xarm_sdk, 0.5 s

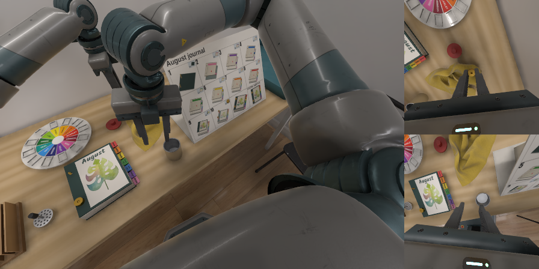R 402 -30 142, 10 10 -99, -19 -97 -12, 46. L 700 32 107, 1 -1 -100, 99 -14 1, 20. Base. Head -27 54. Camera 122 -33 505, 52 -26 -81, -45 -89 0
right.set_servo_cartesian([401.9, -30.0, 141.9, -173.2, -4.4, -11.8])
right.set_gripper_position(302)
left.set_servo_cartesian([699.7, 32.1, 107.3, 179.4, 0.2, 82.2])
left.set_gripper_position(130)
base.move(0.0, 0.0, 0.0)
head.move(-26.7, 54.0)

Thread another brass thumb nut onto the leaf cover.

right.set_servo_cartesian([401.8, -29.6, 142.2, -173.2, -4.5, -11.8])
left.set_servo_cartesian([647.1, 158.8, 100.6, 179.9, 0.1, 81.7])
left.set_gripper_position(0)
